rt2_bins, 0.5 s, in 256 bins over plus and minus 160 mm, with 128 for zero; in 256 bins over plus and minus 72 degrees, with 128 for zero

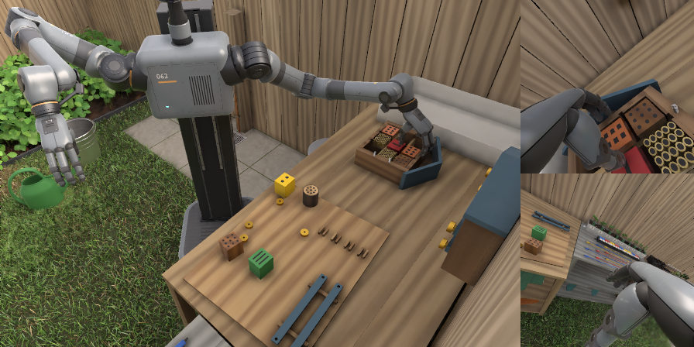R 451 -260 324, 0 1 -100, 94 34 1, 96, tips 17 -13 122, 29 106 123, 6 107 125, -18 107 121. L 193 762 93, 0 -1 -100, -72 -70 0, 66, tips 17 -5 124, 27 -88 125, 6 -88 125, -13 -40 66. Base. Camera 1196 232 946, -73 -1 -68, 3 100 -5

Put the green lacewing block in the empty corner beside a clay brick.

0 128 128 128 128 128 128 0 128 128 128 128 128 128 128 128 128 128 128 128 150 97 153 128 128 113 78 128 128 128 128 128 128 128 128 128 128 128 128 128 128 128
